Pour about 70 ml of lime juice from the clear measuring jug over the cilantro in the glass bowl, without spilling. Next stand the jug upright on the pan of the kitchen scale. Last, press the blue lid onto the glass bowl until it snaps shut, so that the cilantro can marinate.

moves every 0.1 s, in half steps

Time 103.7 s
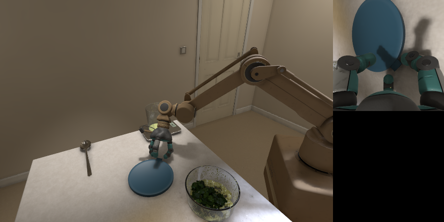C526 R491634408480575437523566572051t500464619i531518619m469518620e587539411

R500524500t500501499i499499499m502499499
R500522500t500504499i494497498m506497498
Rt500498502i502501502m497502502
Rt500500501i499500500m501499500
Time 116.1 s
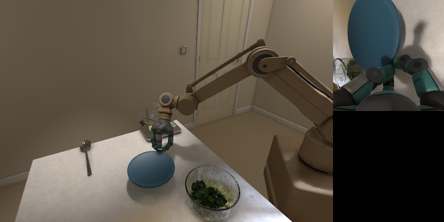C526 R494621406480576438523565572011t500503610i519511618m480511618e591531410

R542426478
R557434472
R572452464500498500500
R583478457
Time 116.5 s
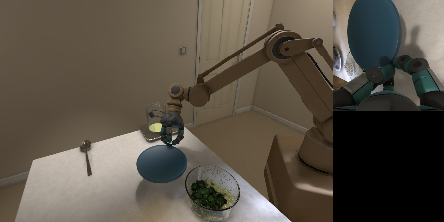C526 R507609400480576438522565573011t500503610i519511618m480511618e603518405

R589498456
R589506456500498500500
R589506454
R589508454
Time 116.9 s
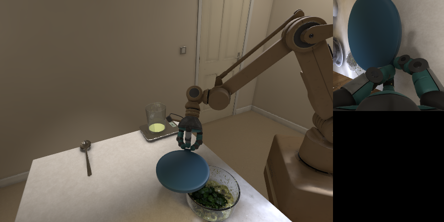C526 R525610390480576438522565573011t500503610i519511618m480511618e614509400

R589508454498498500500
R587508456500496500500
R583506459
R568504465
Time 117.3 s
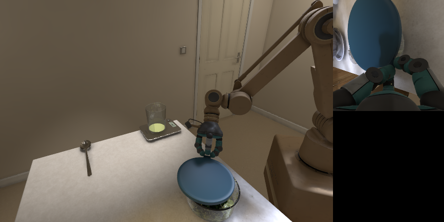C526 R543612381481576438520565573011t500503610i519511618m480511618e624503395

R550504475
R526502488
hold
hold
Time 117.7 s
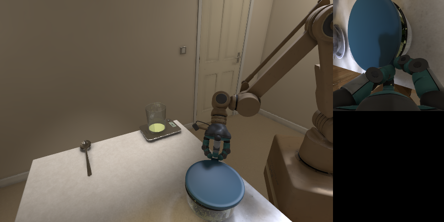C526 R548612379481576438520565573011t500503610i519511618m480511618e628501394

hold
hold
hold
hold
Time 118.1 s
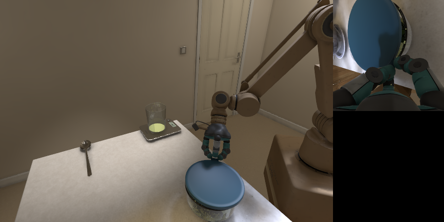C526 R548612379481576438520565573011t500503610i519511618m480511618e628501394

hold
hold
hold
hold
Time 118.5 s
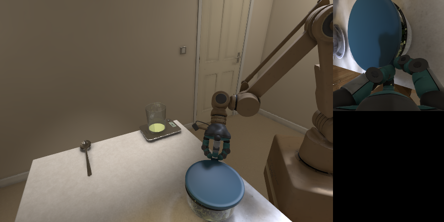C526 R548612379481576438520565573011t500503610i519511618m480511618e628501394

hold
hold
hold
hold
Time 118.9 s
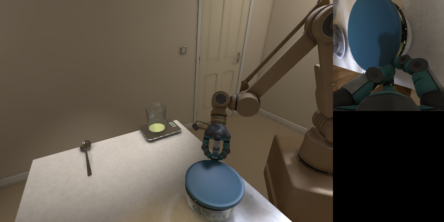C526 R548612379481576438520565573011t500503610i519511618m480511618e628501394

hold
hold
hold
hold
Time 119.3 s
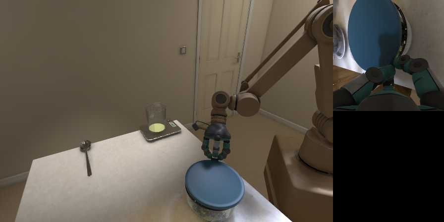C526 R548612379481576438520565573011t500503610i519511618m480511618e628501394

hold
hold
hold
hold
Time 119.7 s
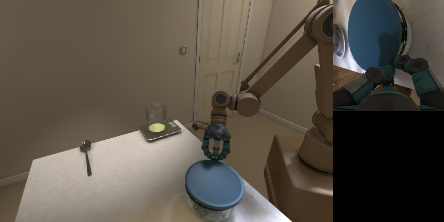C526 R548612379481576438520565573011t500503610i519511618m480511618e628501394

hold
hold
hold
hold
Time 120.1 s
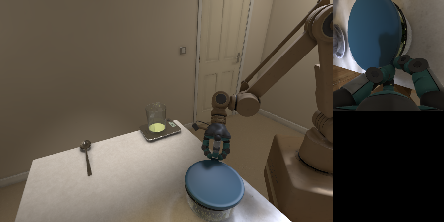C526 R548612379481576438520565573011t500503610i519511618m480511618e628501394

hold
hold
hold
hold
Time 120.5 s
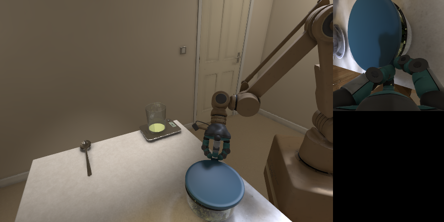C526 R548612379481576438520565573011t500503610i519511618m480511618e628501394

hold
hold
hold
hold
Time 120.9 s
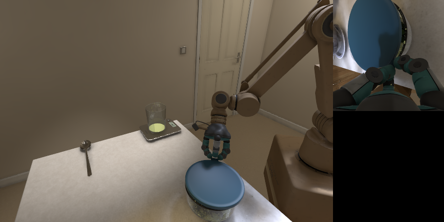C526 R548612379481576438520565573011t500503610i519511618m480511618e628501394

hold
hold
hold
hold
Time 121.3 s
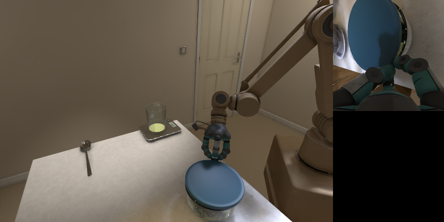C526 R548612379481576438520565573011t500503610i519511618m480511618e628501394

hold
hold
hold
hold
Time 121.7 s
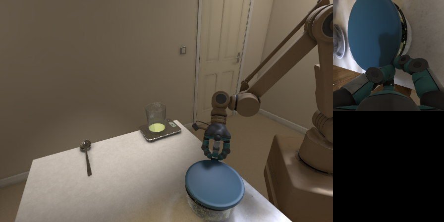C526 R548612379481576438520565573011t500503610i519511618m480511618e628501394

hold
hold
hold
hold
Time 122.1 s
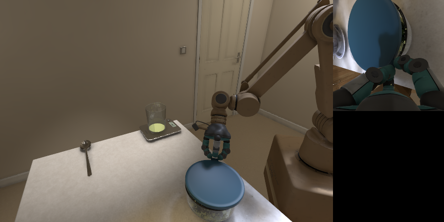C526 R548612379481576438520565573011t500503610i519511618m480511618e628501394

hold
hold
hold
hold
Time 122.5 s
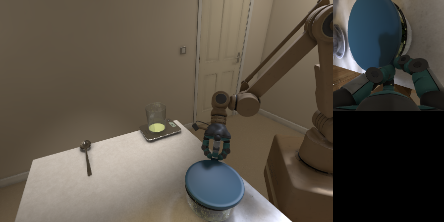C526 R548612379481576438520565573011t500503610i519511618m480511618e628501394

hold
hold
hold
hold
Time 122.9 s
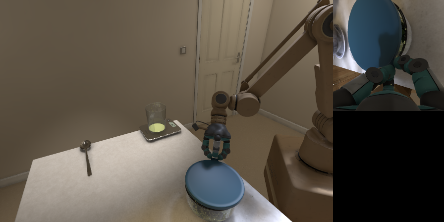C526 R548612379481576438520565573011t500503610i519511618m480511618e628501394

hold
hold
hold
hold
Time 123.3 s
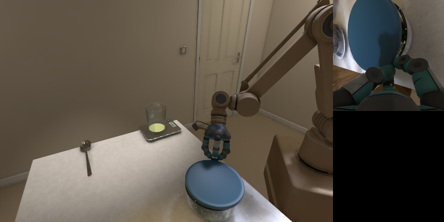C526 R548612379481576438520565573011t500503610i519511618m480511618e628501394

hold
hold
hold
hold
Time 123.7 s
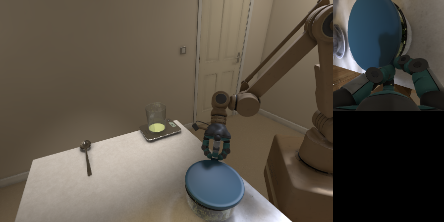C526 R548612379481576438520565573011t500503610i519511618m480511618e628501394

hold
hold
hold
hold
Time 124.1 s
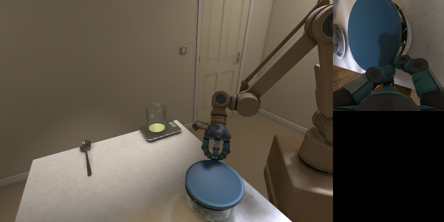C526 R548612379481576438520565573011t500503610i519511618m480511618e628501394

hold
hold
hold
hold
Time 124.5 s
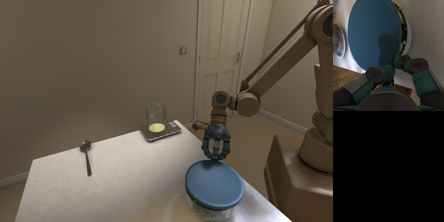C526 R548612379481576438520565573011t500503610i519511618m480511618e628501394

hold
hold
hold
hold
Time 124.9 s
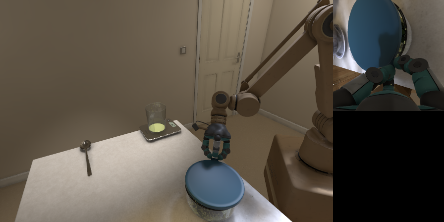C526 R548612379481576438520565573011t500503610i519511618m480511618e628501394

hold
hold
hold
hold
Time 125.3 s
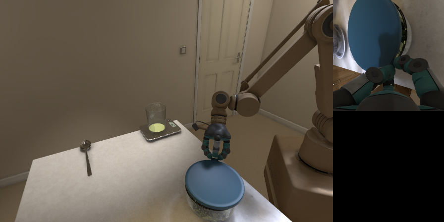C526 R548612379481576438520565573011t500503610i519511618m480511618e628501394

hold
hold
hold
R499510506496500499500
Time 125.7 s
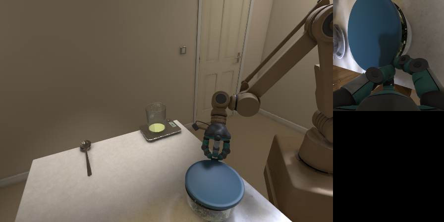C526 R548612379481576438520565573011t500503610i519511618m480511618e628501394

R499522510
R497524510496500499500
R499518504
R502514502
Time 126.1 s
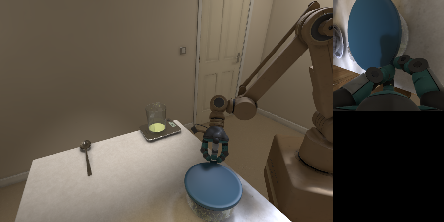C526 R548617380482575436521567572011t500503610i519511618m480511618e622503396

R502512500
R500508500
hold
hold
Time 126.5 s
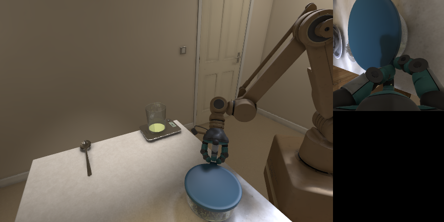C526 R548619380482575436521567572011t500503610i519511618m480511618e621504397

hold
hold
hold
hold
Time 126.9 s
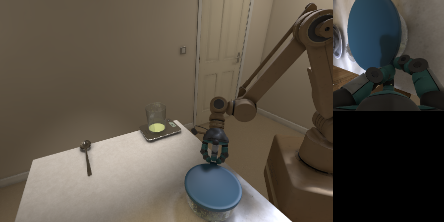C526 R548618380482575436521567572011t500503610i519511618m480511618e621504397

hold
Rt500499501i485491488
Rt500490506i492495493m509495493
Rt500474510i504502499m497502499
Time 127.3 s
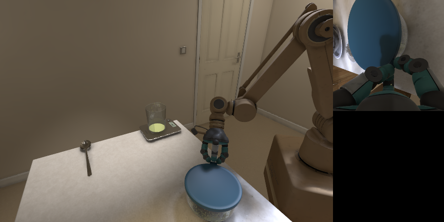C526 R548618380482575436521567572011t500498613i519511618m480511618e621504397

Rt500465508i511506501m489506501
Rt500471505i513507502m488507502
Rt500482501m489506502
Rt500491500i506503501m495503501
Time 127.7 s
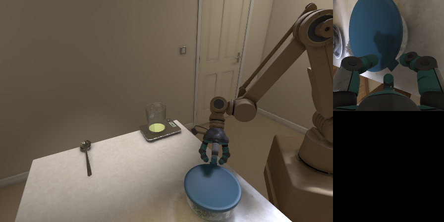C526 R548618380482575436521567572048t500467620i530517619m470517619e621504397

hold
hold
hold
hold
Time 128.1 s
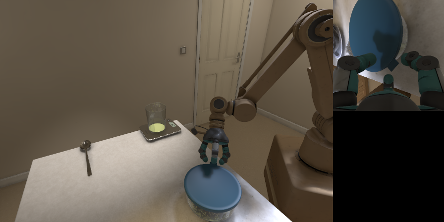C526 R548618380482575436521567572051t500464620i531518619m469518619e621504397

hold
hold
hold
hold
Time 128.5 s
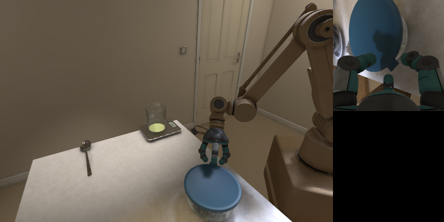C526 R548618380482575436521567572052t500464620i532518619m469518619e621504397

hold
hold
hold
hold
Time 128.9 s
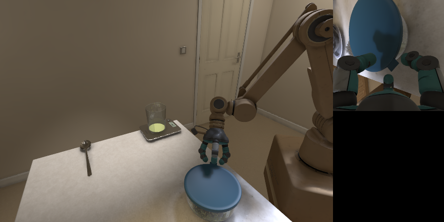C526 R548618380482575436521567572052t500464620i532518619m469518619e621504397

hold
hold
hold
hold
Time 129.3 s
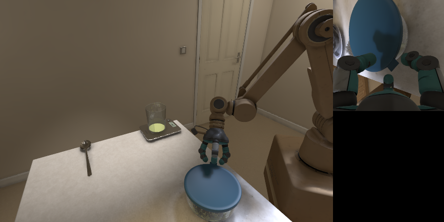C526 R548618380482575436521567572052t500464620i532518619m469518619e621504397

hold
hold
hold
hold
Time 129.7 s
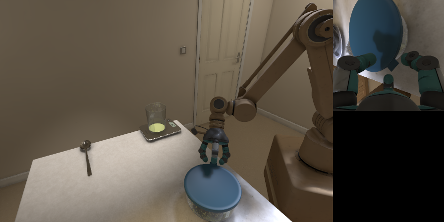C526 R548618380482575436521567572052t500464620i532518619m469518619e621504397

hold
hold
hold
hold
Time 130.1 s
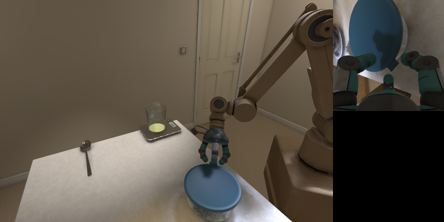C526 R548618380482575436521567572052t500464620i532518619m469518619e621504397

hold
hold
hold
hold
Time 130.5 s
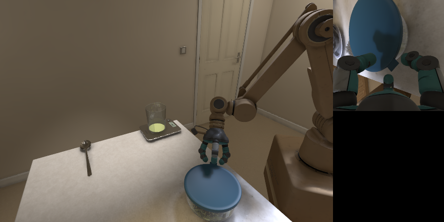C526 R548618380482575436521567572052t500464620i532518619m469518619e621504397

hold
hold
hold
hold
